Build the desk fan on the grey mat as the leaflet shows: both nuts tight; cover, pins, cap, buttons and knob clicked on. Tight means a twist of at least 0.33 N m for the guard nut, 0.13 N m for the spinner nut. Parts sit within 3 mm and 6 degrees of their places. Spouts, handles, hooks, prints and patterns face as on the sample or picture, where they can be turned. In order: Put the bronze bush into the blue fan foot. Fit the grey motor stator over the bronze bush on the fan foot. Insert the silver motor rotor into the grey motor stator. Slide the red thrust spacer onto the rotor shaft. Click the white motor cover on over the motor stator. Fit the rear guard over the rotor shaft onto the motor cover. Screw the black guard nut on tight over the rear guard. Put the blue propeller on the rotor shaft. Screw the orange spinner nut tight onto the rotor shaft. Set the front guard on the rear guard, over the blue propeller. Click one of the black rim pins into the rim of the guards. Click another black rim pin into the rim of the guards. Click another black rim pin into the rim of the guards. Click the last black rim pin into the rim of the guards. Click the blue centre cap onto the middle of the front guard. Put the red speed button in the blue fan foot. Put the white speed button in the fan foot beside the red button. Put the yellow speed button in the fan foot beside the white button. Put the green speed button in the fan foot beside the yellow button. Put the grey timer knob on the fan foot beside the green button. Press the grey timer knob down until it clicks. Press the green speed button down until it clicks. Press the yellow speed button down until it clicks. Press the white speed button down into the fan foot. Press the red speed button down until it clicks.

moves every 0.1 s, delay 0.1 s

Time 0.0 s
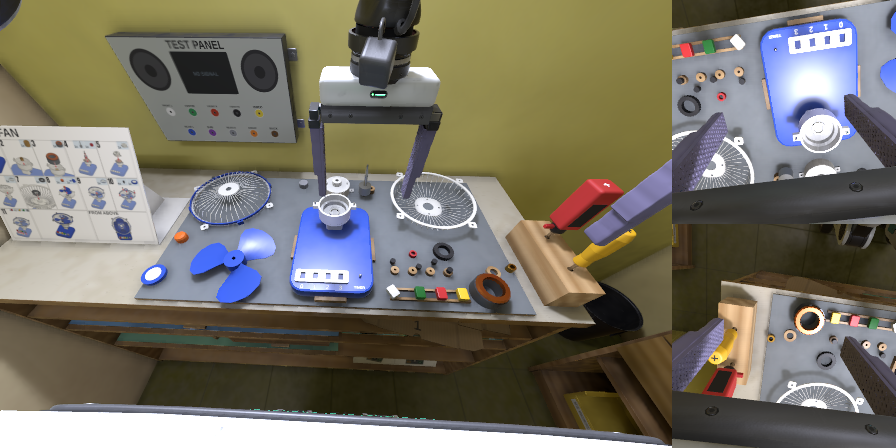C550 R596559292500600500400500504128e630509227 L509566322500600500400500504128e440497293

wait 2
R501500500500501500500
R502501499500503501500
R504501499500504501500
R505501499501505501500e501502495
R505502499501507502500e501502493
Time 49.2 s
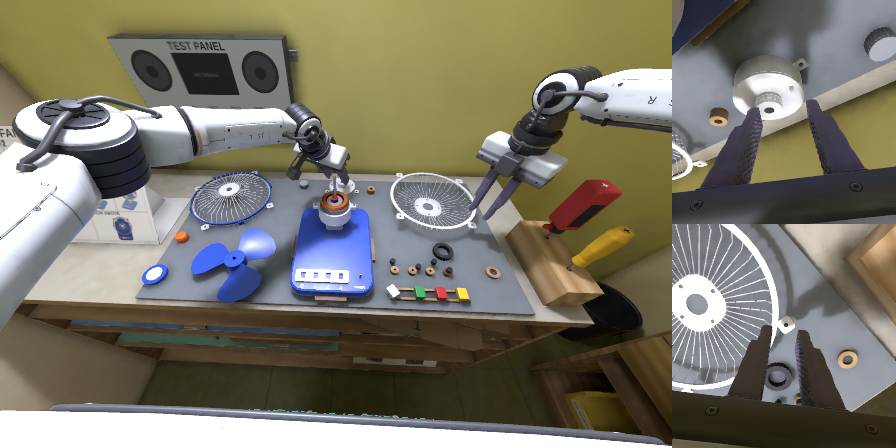C550 R585601345500600500558500418026e611518276 L499610390528584546413501550049e431536305

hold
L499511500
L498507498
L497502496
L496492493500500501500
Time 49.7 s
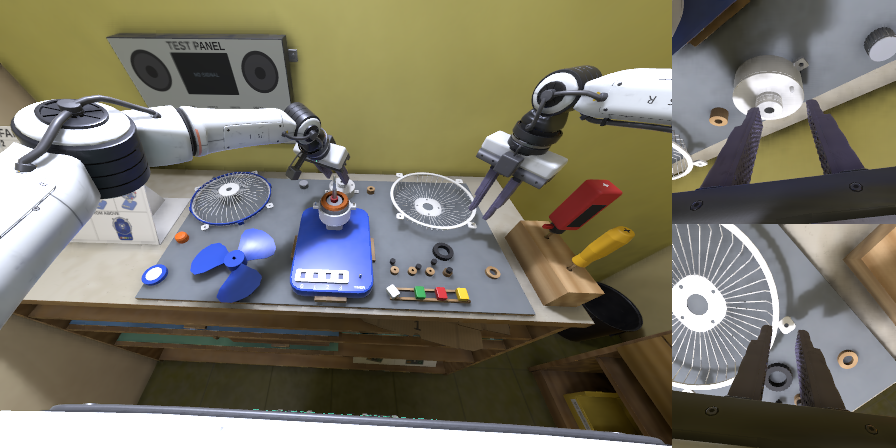C550 R585601345500600500558500418026e611518276 L499610389527584546413501549049e430535305

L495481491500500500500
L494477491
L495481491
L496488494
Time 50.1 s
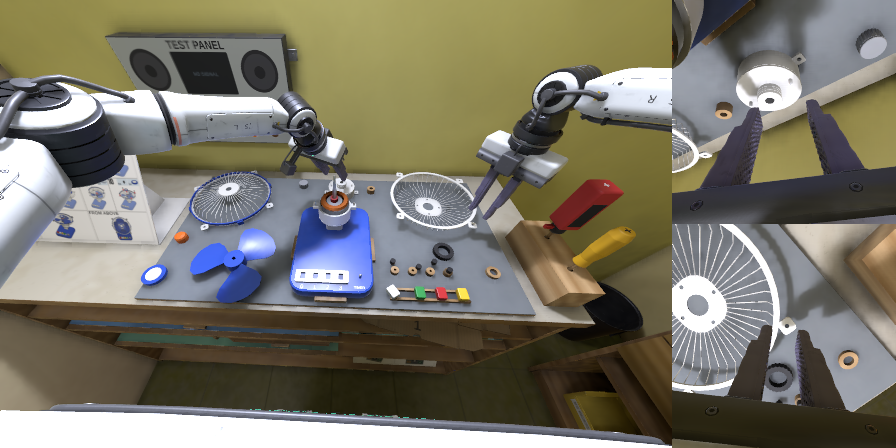C550 R585601345500600500558500418026e611518276 L496603385527584547413501549049e424529303

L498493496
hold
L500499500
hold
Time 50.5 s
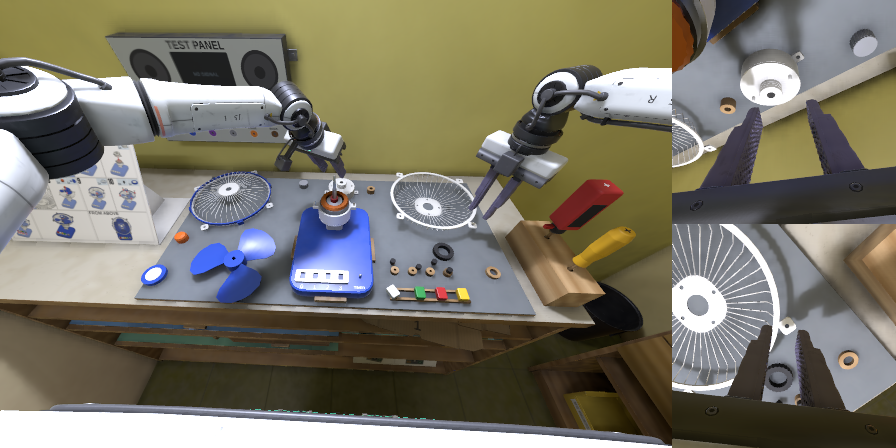C550 R585601345500600500558500418026e611518276 L496600384527584546413501549049e423527303

hold
L503500498
L506502497500501500500
L510513499500501501500
L512525503500501501500
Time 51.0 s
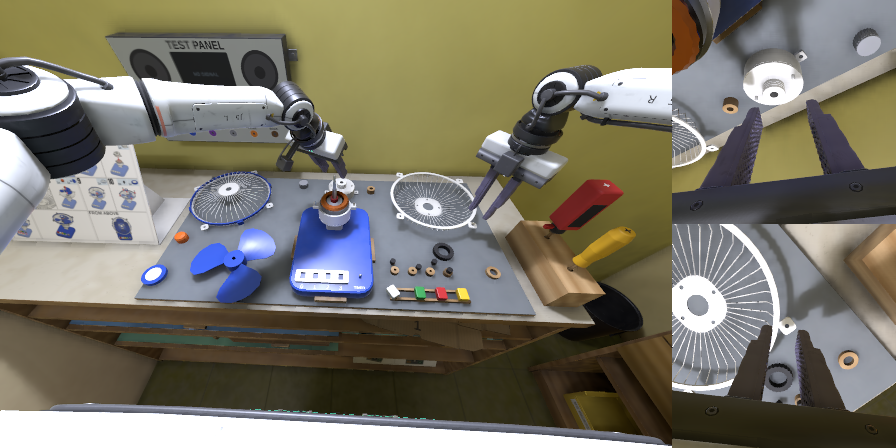C550 R585601345500600500558500418026e611518276 L497601383527584546413501550049e425529303

L511527507
L507522509
L505515508500500500500
L503509505
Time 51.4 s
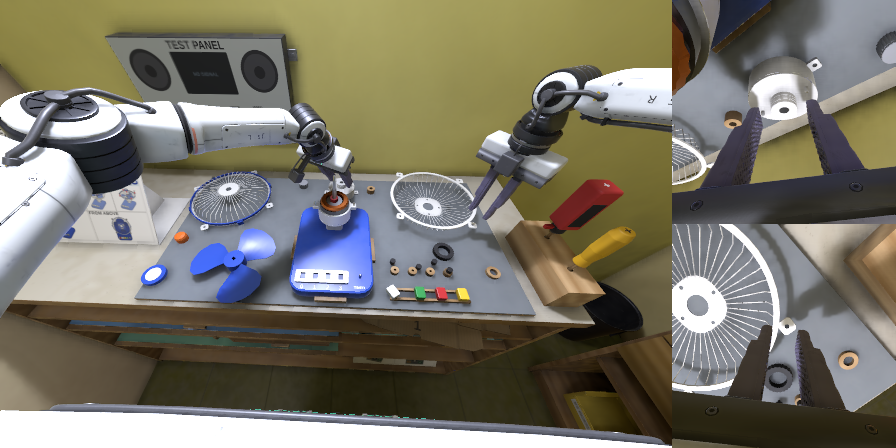C550 R585601345500600500558500418026e611518276 L502611386527585546414500551049e432536305

hold
L500501500
L500500500
hold
